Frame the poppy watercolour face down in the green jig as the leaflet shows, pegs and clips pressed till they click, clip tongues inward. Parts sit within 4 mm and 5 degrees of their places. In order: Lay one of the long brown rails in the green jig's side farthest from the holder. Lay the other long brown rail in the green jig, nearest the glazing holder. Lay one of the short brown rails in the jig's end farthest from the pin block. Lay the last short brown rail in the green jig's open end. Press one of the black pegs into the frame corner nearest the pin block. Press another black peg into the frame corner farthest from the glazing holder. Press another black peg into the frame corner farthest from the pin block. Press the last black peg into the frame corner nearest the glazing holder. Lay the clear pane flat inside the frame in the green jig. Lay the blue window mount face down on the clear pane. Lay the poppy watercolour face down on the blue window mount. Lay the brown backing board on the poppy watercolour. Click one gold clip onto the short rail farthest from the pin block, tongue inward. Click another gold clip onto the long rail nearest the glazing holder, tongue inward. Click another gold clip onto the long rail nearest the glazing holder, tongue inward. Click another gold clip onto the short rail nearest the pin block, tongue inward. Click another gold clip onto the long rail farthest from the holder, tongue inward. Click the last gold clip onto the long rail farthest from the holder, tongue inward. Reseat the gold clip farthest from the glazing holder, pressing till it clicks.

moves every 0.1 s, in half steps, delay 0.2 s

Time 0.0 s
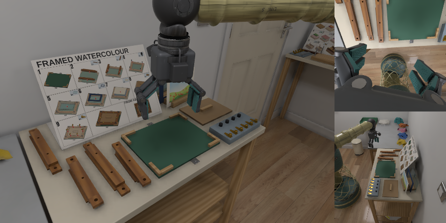C532 R507571358501600500595499532112e625512384

hold
B500500505
B502500517
B503500533
R496502498 B504500548
R496500496 B505500559
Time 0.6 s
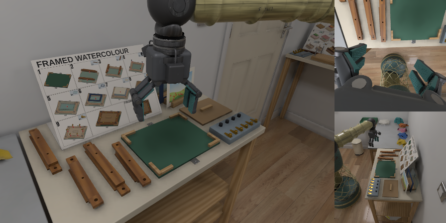C532 R503570355501600500593499536112e622512384

B506500566
B506500568
R500500498 B506500564
B505500556
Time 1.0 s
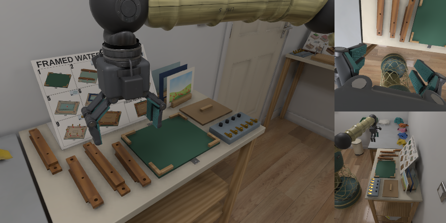C532 R480571332501600500584499554112e589512385

B504500544
R502500502 B503500529
R502500504 B502500513
R502498504
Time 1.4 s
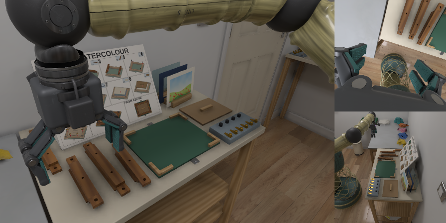C532 R469571314501600501576499565112e569512382

R502498502
hold
hold
hold
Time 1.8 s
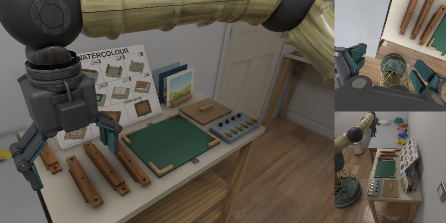C532 R468571314501600501575499566112e568512382

hold
R500496500
R500488500e500488500
R500474500e500474500
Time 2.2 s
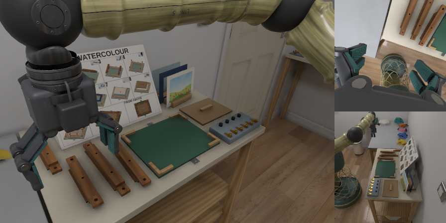C532 R468570314501600501576499566112e568512382

R500462498e500462500
R500454498e500456498
R500448500e502454498
R500452500e502458500
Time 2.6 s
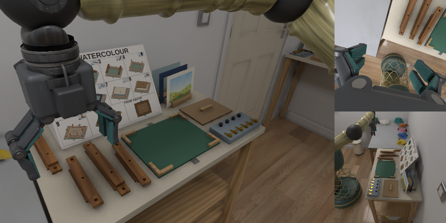C532 R468562314501600501576499565112e568504382

R500458500e500460500
R500464498e498462500
R500462498e498460500
R500458498e500458500
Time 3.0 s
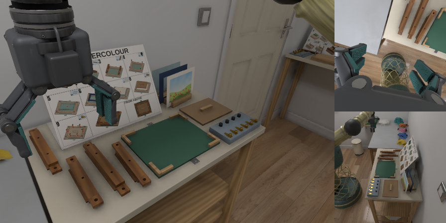C532 R468554314501600500576499565112e568497382

R500456500e500458500
R500458500e500458500
R500458500e500458500
R500458500e500458500
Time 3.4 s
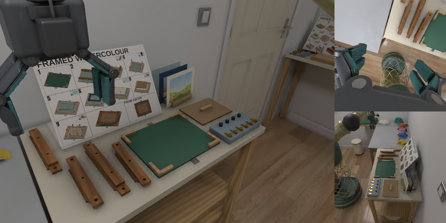C532 R468545314501600501576499565112e568488382

R500458500e500458500
R500464500e500460500
R500474498e498466502
R500486498e498480502
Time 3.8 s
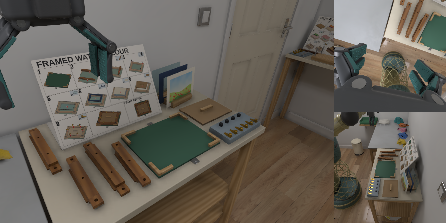C532 R468535314501600501576499565112e568477382

R500496500
hold
hold
hold
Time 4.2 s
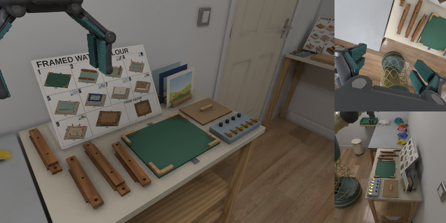C532 R468533314501600501576499566112e568474382

hold
R498506504
R490526521e501510508
R479560548498502500500e502522516
R468596580496502500500e503536526
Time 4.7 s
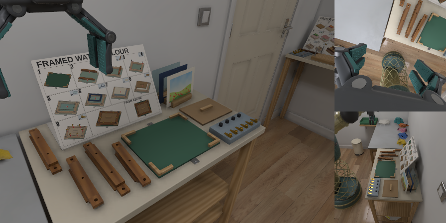C532 R468534315501600501576499566112e568475383

R466626606496502500500e505546532
R472648621498502502500e508552535
R481662633e510556537
R495666635e512556537
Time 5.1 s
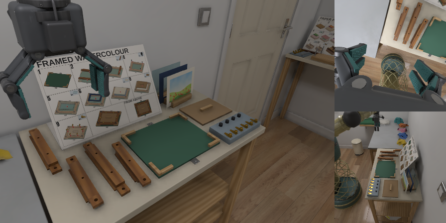C532 R462553330501600498576500565112e568482387

R509656626502500502500e511552533
R517632607504500502500e513544529
R518598581e512532521
R513558547504500502500e507518511
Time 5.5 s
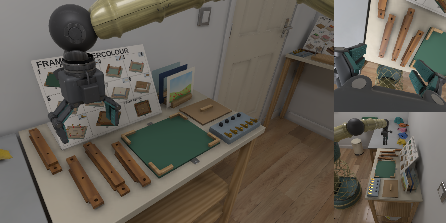C532 R460588359501600498577501564112e570495395

R506522518e504504504
hold
hold
hold
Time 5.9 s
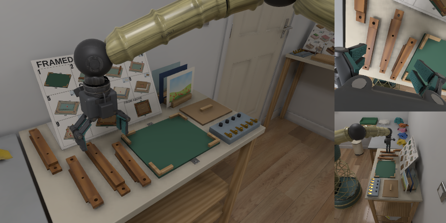C532 R463603371500600500577500564112e571500398

hold
R498498496
hold
hold
hold
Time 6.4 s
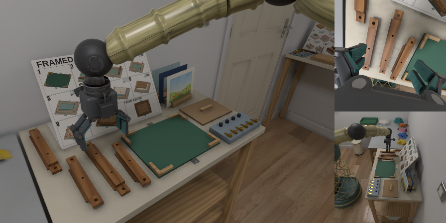C532 R463603370500600500577500564112e571500398

R498520500500498500460
R496542498500498500460
R494552497500500500460
R494548497500500500460
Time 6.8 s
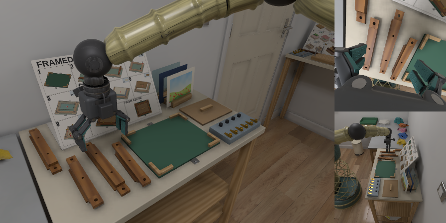C532 R462605370500600500576500565104e570502398

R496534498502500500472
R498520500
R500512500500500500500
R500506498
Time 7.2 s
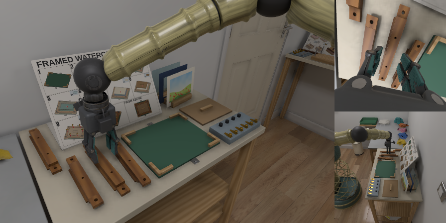C532 R461614370501600501576499565044e567507397

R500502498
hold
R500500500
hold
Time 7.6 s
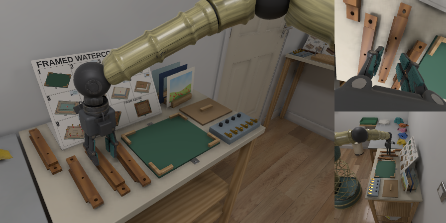C532 R461616370501600500576499565044e567508397

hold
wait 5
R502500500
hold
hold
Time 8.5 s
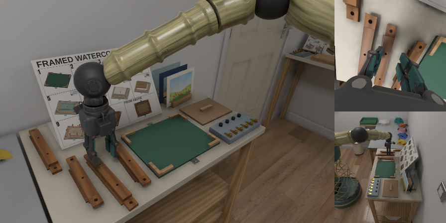C532 R461616370501600500576499565044e567508397

hold
R508498481500498500500
R519498464500496500500
R522498458500494500500
